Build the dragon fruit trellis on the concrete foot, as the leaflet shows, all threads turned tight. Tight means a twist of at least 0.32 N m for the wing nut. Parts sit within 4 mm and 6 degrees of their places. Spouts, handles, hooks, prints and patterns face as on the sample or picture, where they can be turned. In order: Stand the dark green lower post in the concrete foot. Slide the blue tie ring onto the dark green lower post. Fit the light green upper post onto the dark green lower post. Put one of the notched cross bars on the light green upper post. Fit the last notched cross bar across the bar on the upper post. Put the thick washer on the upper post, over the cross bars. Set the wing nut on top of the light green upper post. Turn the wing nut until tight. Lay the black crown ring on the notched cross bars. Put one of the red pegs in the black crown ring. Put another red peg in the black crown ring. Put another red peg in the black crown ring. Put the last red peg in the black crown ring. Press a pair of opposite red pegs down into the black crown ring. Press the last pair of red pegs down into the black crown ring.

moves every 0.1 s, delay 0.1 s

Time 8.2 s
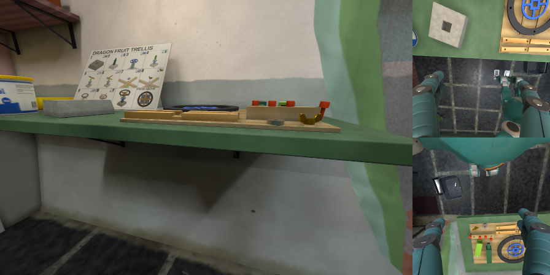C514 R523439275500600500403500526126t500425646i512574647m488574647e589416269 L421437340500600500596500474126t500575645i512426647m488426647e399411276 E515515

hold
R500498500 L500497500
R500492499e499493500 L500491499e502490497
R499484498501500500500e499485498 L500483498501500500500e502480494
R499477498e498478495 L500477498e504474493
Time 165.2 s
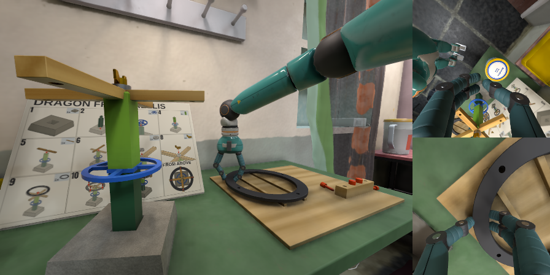C505 R521547382501600499598499480022t500481645i512520646m488519647e569463331 L425463256500600500417500556003t500511645i512491646m488491646e412410182 E460506

R500476499
R498470498500502500500t500528487i500476490
R496465497499504499500
R490459493499505499500
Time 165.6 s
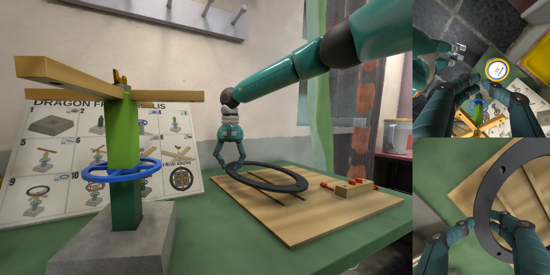C505 R521537382501600500598499479022t500481644i512520647m488520647e571459330 L425463256500600500417500556003t500511645i512491646m488491646e412410182 E460506

R484456489499505499500
R482454488499505499500e491479496
R481454487499506499500
R482454487499506499500
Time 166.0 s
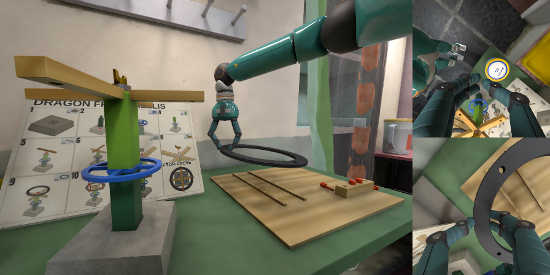C505 R515518378501600499596499472022t500481644i512520647m488520647e569451328 L425463256500600500417500556003t500511645i512491646m488491646e412410182 E460506

R482454487499506499500
R481455487499506499500
R479455486499506499500
R477457485499506499500
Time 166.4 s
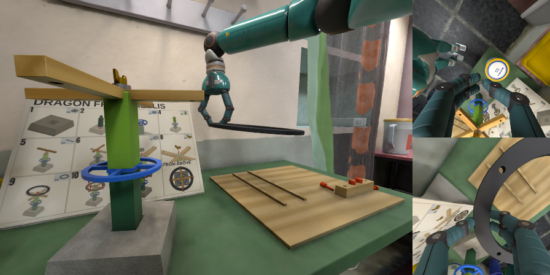C505 R507497372502600498593498463022t500481644i512520647m488520647e564443327 L425462256500600500417500556003t500511645i512491646m488491646e412410182 E460506

R475460483499505499500
R471464480499505499500
R468467478500506499500
R465473477500506498500e468486489
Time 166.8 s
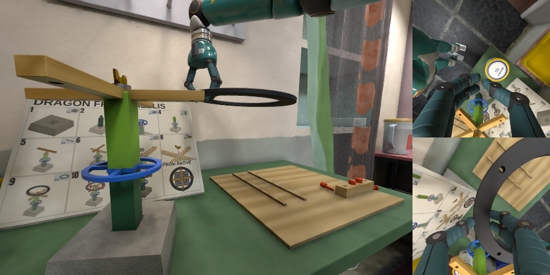C505 R495479365502600497589497455022t500481644i512520647m488520647e553436324 L425462256500600500417500556003t500511645i512491646m488491646e412410182 E460506

R462479475499506499500e465487488
R460487474499506499500
R459493473499506499500
R458500472499506499500
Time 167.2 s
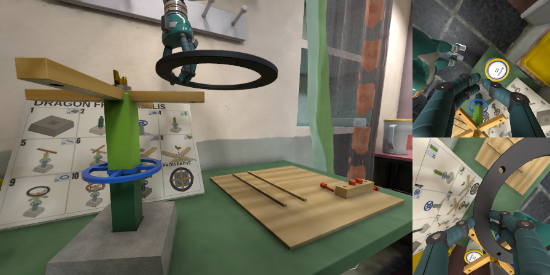C505 R479470354503600497584496446022t500481644i512520647m488520647e539431319 L425463256500600500417500556003t500511645i512491646m488491646e413410182 E460506

R458502472500506499500t500527487i500475489m500473488
R458504472500505499500
R458506472499505499500
R461508474499506499500
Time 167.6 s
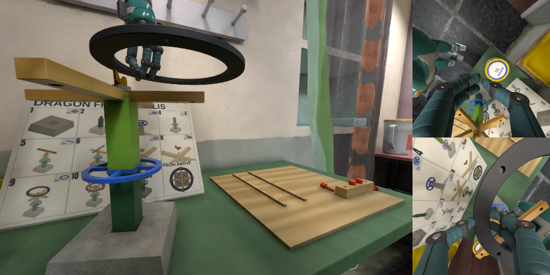C505 R460471342504600496579494439022t500481644i512520647m488520647e523432314 L425463256500600500417500556003t500511645i512491646m488491646e413410182 E460506

R466511478499505499500
R478513486500503500500
R491514494500502500500
R499508499
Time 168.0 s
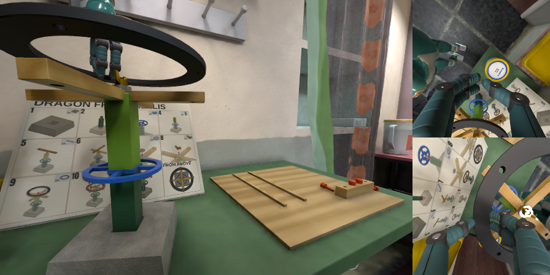C505 R446476333505600495575493434022t500481644i512520647m488520647e510435307 L425463256500600500417500556003t500511645i512491646m488491646e413410182 E460506

R500503500
hold
hold
R500503500499500499500
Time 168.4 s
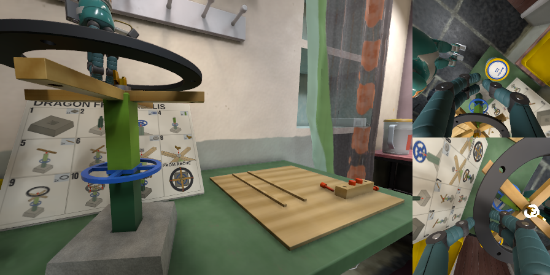C505 R445478332504600495574494433022t500481644i512520647m488520647e510436308 L425463256500600500417500556003t500511645i512491646m488491646e413410182 E460506

R500506500499499498500
R499508501499499498500
R498509501499499498500
R498508501
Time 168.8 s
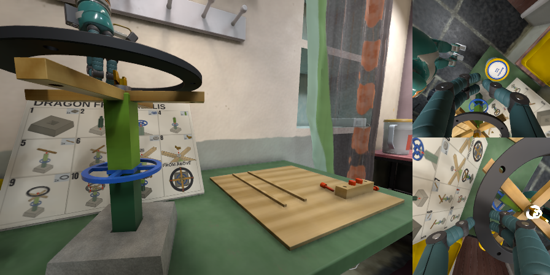C505 R445480332506600494574492434022t500481644i512520647m488520647e509438308 L425463256500600500417500556003t500511645i512491646m488491646e413410182 E460506

R499506500499499499500t500526488i500475488
R500503500
hold
hold
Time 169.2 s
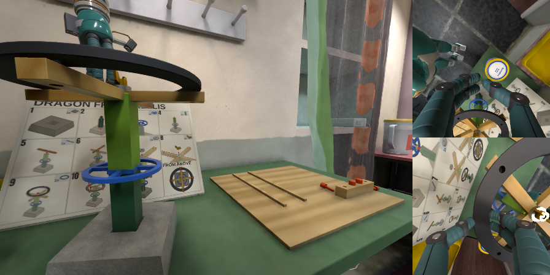C505 R444483333507600494575490435022t500481644i512520646m488520647e507440307 L425463256500600500417500556003t500511645i512491646m488491646e413410182 E460506

R501500500
R501501501500501500500
hold
hold
hold
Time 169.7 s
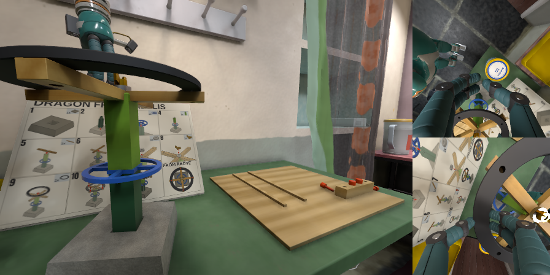C505 R444484333507600494575491434022t500481644i512520646m488520647e508440308 L425463256500600500417500556003t500511645i512491646m488491646e413410182 E460506

hold
R500500499
R500501499
R501502500
R501501500
hold
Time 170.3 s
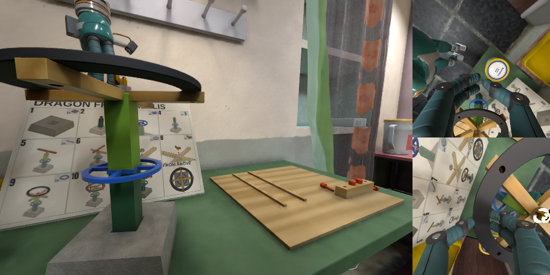C505 R444484333507600494575491434022t500481644i512520646m488520647e508440308 L425463256500600500417500556003t500511645i512491646m488491646e413410182 E460506

hold
R500500499500500500500t500514495i500487495m500486495
Rt500499500i500499500m500499500
Rt500499500i500501500m500501500
Rt500498500i500503500m500503500
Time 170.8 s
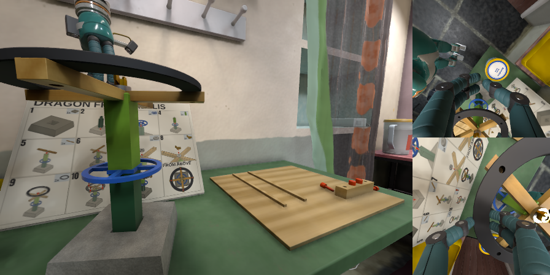C505 R444484333507600494575491434025t500479645i512521647m488521647e509439309 L425463256500600500417500556003t500511645i512491646m488491646e413410182 E460506

Rt500497500i500503500m500504500
Rt500494500i500505499m500506499
Ri500503500m500504499
hold
hold
